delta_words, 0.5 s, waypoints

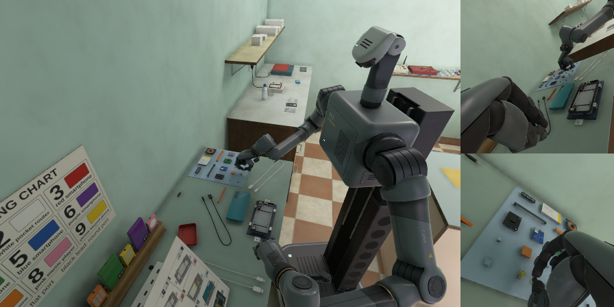R 50 834 970, 0 100 0, -86 0 51, 0, tips 17 35 108, 25 54 109, 6 44 69, -13 40 61. L 99 706 410, -10 90 42, 39 43 -82, 0, tips 16 -41 123, 24 -52 125, 6 -51 124, -13 -52 121. Base. Camera 1687, -2 60 80, 100 3 0

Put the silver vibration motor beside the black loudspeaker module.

R right 10 up 11 near 117 tipaway 1 tipleft 2t501507497i499494497m500501495r500501497 L right 0 open 1t500497500i500502499m500501500r500500500 B500500500
